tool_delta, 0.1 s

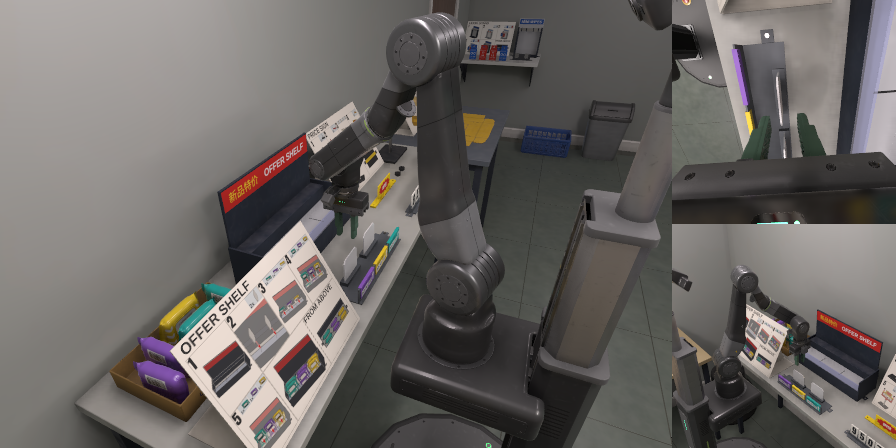R 5 626 938, 0 100 0, -90 0 43, 30. Base. Camera 784, -2 54 84, 100 4 0

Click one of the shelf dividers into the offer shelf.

R499493536500500501500 B500500500
